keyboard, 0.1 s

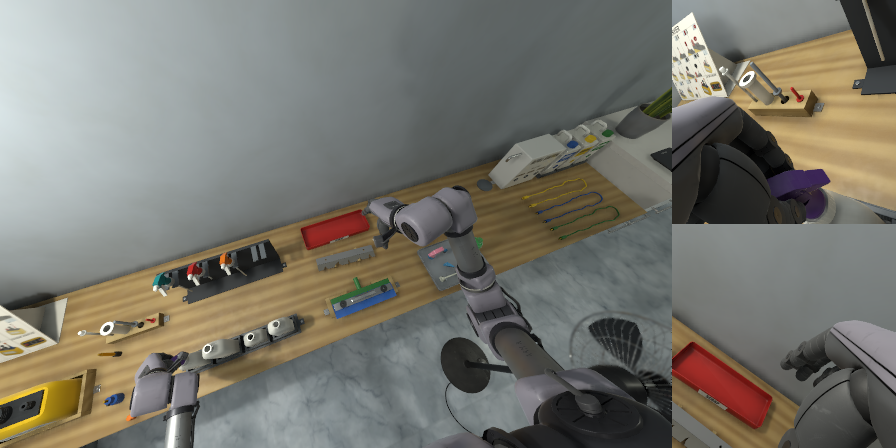R 114 565 299, 0 100 0, -35 0 94, 96, tips 15 -12 123, 26 105 124, 5 106 125, -16 106 122, -40 102 103. L -528 856 -45, 0 100 -1, 92 -1 -39, 10, tips 15 -33 124, 21 -58 125, 5 -57 125, -11 -40 61, -27 -38 56. Base. Camera 1040, 0 88 48, 100 0 0

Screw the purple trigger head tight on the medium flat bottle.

L> a1 w1 e11 x10 ring 0 -1 -1 little 0 0 -2
